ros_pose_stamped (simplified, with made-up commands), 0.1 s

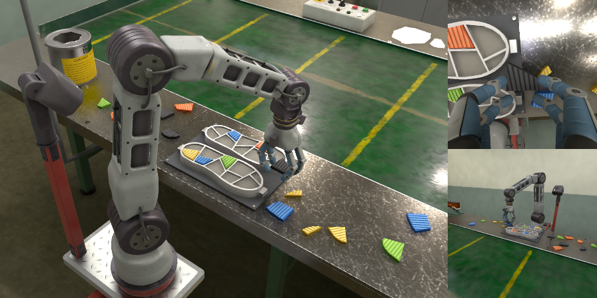R 671 -184 73, 0 0 -100, -5 -100 0, 49, tips 18 -32 146, 18 33 146, -18 26 145, -18 -25 145. Camera -170 -614 879, 63 46 -62, 60 -80 2
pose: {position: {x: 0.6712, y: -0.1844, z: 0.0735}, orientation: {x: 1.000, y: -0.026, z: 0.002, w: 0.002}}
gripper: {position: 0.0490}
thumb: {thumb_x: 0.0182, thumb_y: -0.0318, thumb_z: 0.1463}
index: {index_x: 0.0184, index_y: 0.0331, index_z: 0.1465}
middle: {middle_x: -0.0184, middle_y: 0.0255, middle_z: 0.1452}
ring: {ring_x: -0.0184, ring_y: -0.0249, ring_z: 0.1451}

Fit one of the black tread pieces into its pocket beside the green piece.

pose: {position: {x: 0.6401, y: -0.1213, z: 0.0738}, orientation: {x: 0.999, y: -0.039, z: -0.003, w: 0.001}}
gripper: {position: 0.0339}
thumb: {thumb_x: 0.0182, thumb_y: -0.0260, thumb_z: 0.1452}
index: {index_x: 0.0184, index_y: 0.0245, index_z: 0.1452}
middle: {middle_x: -0.0184, middle_y: 0.0257, middle_z: 0.1452}
ring: {ring_x: -0.0184, ring_y: -0.0250, ring_z: 0.1450}
